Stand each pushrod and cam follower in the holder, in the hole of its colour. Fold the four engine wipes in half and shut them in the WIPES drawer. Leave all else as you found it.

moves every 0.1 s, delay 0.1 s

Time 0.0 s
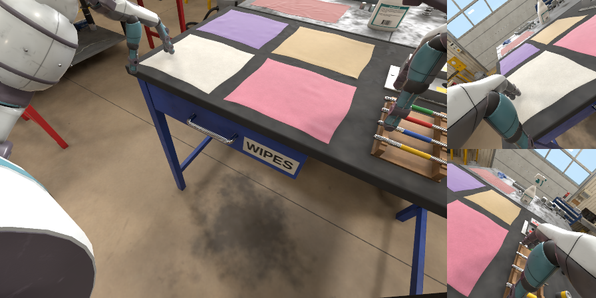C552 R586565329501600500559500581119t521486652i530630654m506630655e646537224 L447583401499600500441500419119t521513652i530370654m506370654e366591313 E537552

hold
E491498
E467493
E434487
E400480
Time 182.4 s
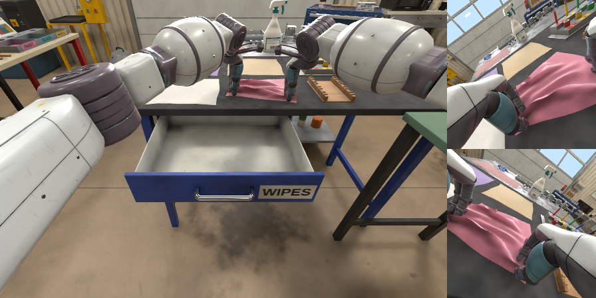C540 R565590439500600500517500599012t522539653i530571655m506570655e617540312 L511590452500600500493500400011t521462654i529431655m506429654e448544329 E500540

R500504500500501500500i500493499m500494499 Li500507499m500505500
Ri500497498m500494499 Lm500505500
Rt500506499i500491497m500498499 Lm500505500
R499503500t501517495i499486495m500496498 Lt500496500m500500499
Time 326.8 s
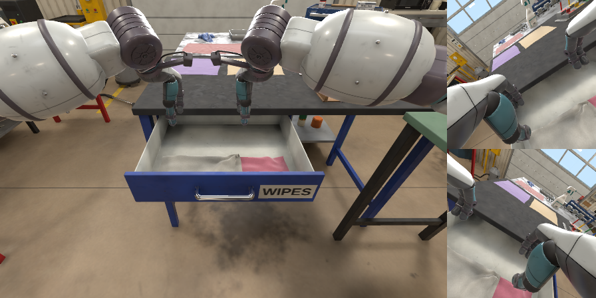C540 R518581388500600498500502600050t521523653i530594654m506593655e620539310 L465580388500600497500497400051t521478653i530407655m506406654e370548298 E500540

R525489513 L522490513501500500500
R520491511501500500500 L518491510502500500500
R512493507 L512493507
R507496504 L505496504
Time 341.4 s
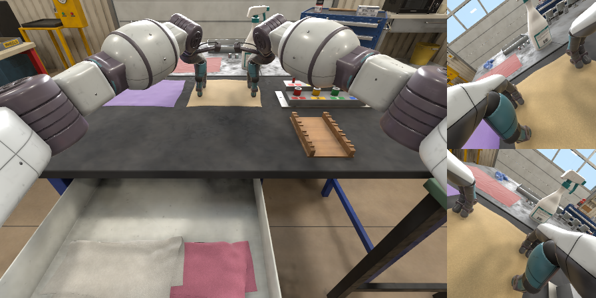C540 R531590452500600502500498600056t521520653i530596654m506596655e588544325 L477590453500600501500501400055t521480654i530404655m505404655e423548325 E500540

Lt502502500m501500500
Rm500499499
hold
L500505500
hold
Rm500501500
R500505501m500501501 Lt501503500
R500506501500500500500 L500506501
Rt501498501
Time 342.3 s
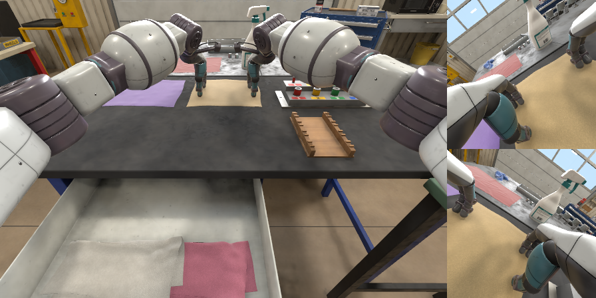C540 R531590452500600501500499600056t521520653i530596654m506596654e588544325 L477590453500600501500501400055t521480653i530404655m506404655e423548325 E500540

L500507501
hold
Lm500499500
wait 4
R500507501500500500500t500503500i500497500m500497500 Lt500498500i500504500m500503500
Rt500507500i500493500m500493500 L500507501499500500500t500494500i500507500m500507500
R500506501t500510500i500490500m500490500 Lt500490500i500510500m500510500
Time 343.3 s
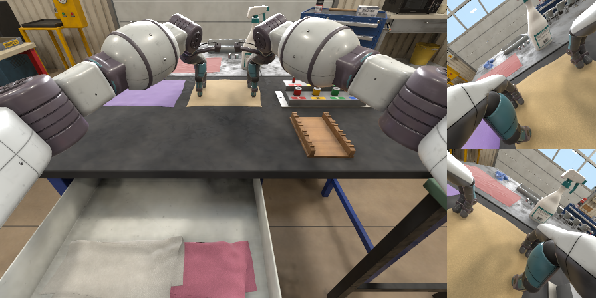C540 R531590452500600501500499600055t521521654i530595654m506596654e587544325 L477590453500600501500501400055t521480653i530406655m506404654e424548326 E500540

Rt500512500i500489500m500500499 Lt500489500i500511500m499500500
Rt500513499i500489500m500503500 Lt500489500i500512500m500498500
R500506502500500500500t500514499i500495500 L500507501t500489500i500506500
Rt500508499i500495500 L500507501t500501500i500503499m500501500
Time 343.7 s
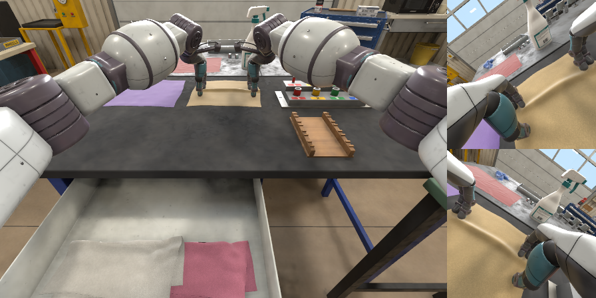C540 R531590452500600501500499600043t521525654i530584655m506593654e587544325 L477590453500600501500501400041t521472653i530414655m506406654e423548326 E500540

Rt500507499 Lt501492498i500511497m500509499
Rt500508499i500497500 Lt502481494i499518495m500513498
L500507501t503473491i499522493m500513497
Li499516495m500509498
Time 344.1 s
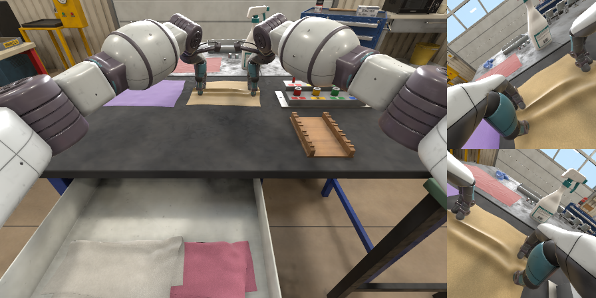C540 R530590452500600500500500600037t521529654i530579655m506595654e587544325 L477590453500600501500501400027t522464652i530422653m506412654e423548326 E500540

Rt501507499 Lt501486496i500509498m500506499
Rt501513497i500493498m500496499 L499505501i500508498m500505499
Rt502523494i500486496m500493499 L499506501m500504500
Rt503530490i500481494m500490498 Lt500495499i500508498m500503500
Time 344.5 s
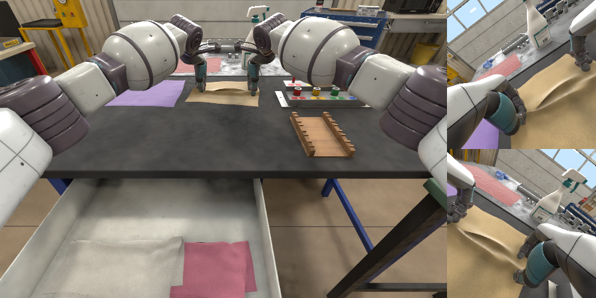C540 R530590452500600500500500600032t521533654i530577654m506594654e587544325 L477591453500600501500501400000t523446648i529433651m506421652e423548326 E500540

R500506502m500490498 Lt500499500i500505499m500501501
Rm500491498 Lt499503502i500503500m500500501
Rt502512496 Lt500505503i500501501m500499502
Rt502511497i499491497m500495500 Lt500506503i500499502m500498502
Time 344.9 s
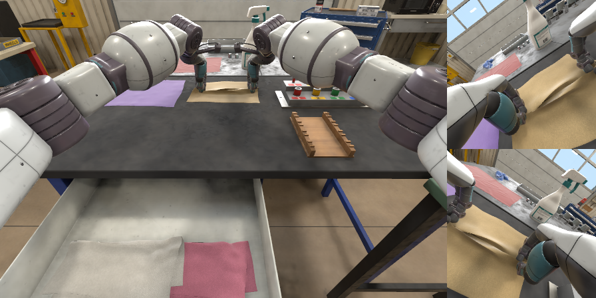C540 R530591452500600501500499600007t522550649i530568652m506586652e587544325 L477591453500600501500501400000t522449649i530434652m506423652e423548325 E500540

Rt501509498i499492498 Lt500505502
Rt501506498i499493498 Lt500504501m500499501
Rt501503500i499494499m500499501 Lt500503501
Rt502510497i499490497m500496500 L499507501t500497499i500502499m500501500
R501504501t503517493i499485494m500494498 L499506501t501487496i500508497m500504499
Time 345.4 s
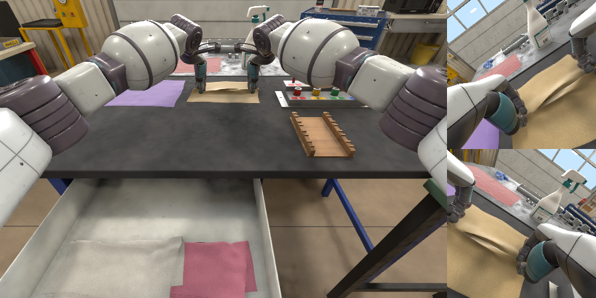C540 R530591452500600501500499600006t522550651i529568653m506584653e587544325 L477591453500600501500501400004t522453651i530435653m506424653e423548326 E500540

Rt503520492i500484493m500493498 L499505501t503478492i499514494m500507498
Rm500493498 Lt503479492i499514494
L499504500i499514494m500506498
R500503500t503520492i498483493 L499504500t503482493i500515494m501506498
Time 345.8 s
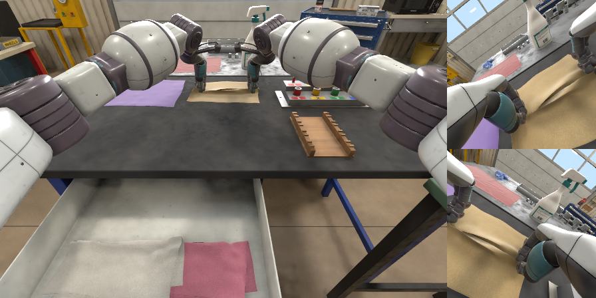C540 R531591452500600501500499600001t522551650i531567653m506577651e587544325 L477591453500600501500501400000t521447650i529436653m506427653e423548325 E500540

Rm500499500
R500504501t503520492 Lt504481492i500516493
R501504501i500482493m500498500 L500504501i499517493m500505498
L500504501t503481492
